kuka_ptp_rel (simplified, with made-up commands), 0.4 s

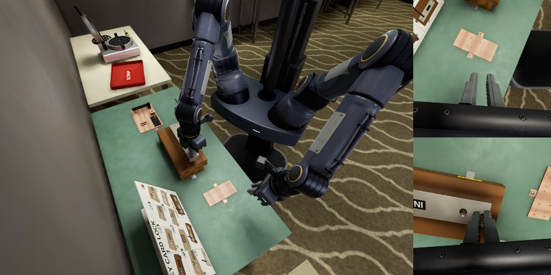R joints -39 47 -30 103 3 40 22, 449 -84 111, 0 0 -100, 14 99 0, 6. L joints 10 33 -2 98 13 53 67, 467 192 152, -3 -50 -86, -100 7 0, 13. Torso joints 434. Base. Camera 805 263 783, -51 -40 -76, -60 80 -1

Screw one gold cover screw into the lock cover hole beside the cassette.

R: PTP_REL {A1 -7.26, A2 4.39, A3 -10.92, A4 -0.37, A5 14.08, A6 1.91, A7 36.16}
R: GRIP(0.3)
